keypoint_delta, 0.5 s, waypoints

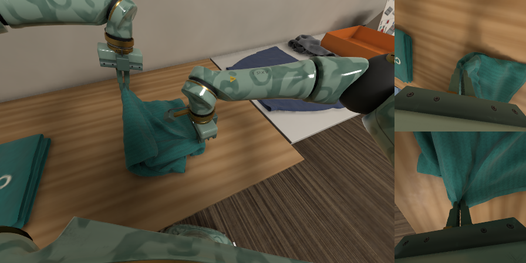R 10 391 250, -1 100 3, -39 -3 92, 5. L -253 288 400, -30 95 -13, 87 32 38, 6. Base. Head 9 54. Camera 447, 0 81 58, 100 0 0

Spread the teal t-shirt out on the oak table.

R504413498493500513497498505 L491482496501500501508504504 B500500500
